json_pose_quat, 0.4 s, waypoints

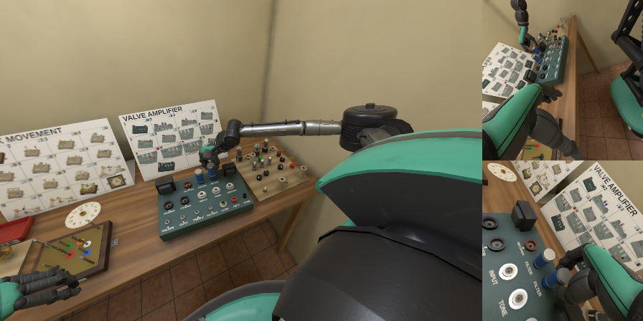R 509 -233 125, -1 0 -100, 94 34 -1, 22, tips 15 28 124, 24 66 126, 6 65 125, -10 43 56, -22 42 51. L 316 243 163, 0 0 -100, -26 97 0, 96, tips 15 12 123, 21 -106 124, 4 -106 125, -13 -107 122, -28 -104 102. Base. Head -37 42. Camera 74 -50 588, 58 -45 -68, -60 -80 1
{"right": {"position": [0.509, -0.233, 0.125], "rotation": [0.004, -0.576, -0.818, 0.001], "gripper": 0.022, "thumb": [0.015, 0.028, 0.124], "index": [0.024, 0.066, 0.126], "middle": [0.006, 0.065, 0.125], "ring": [-0.010, 0.043, 0.056], "little": [-0.022, 0.042, 0.051]}, "left": {"position": [0.316, 0.243, 0.163], "rotation": [0.000, 0.130, -0.992, 0.001], "gripper": 0.096, "thumb": [0.015, 0.012, 0.123], "index": [0.021, -0.106, 0.124], "middle": [0.004, -0.106, 0.125], "ring": [-0.013, -0.107, 0.122], "little": [-0.028, -0.104, 0.102]}, "base": [0.000, 0.000, 0.000], "head": [-0.645, 0.733]}

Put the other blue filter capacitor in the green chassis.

{"right": {"position": [0.511, -0.235, 0.119], "rotation": [0.004, -0.576, -0.817, -0.003], "gripper": 0.008, "thumb": [0.016, 0.044, 0.119], "index": [0.023, 0.057, 0.123], "middle": [0.006, 0.056, 0.122], "ring": [-0.010, 0.042, 0.056]}}
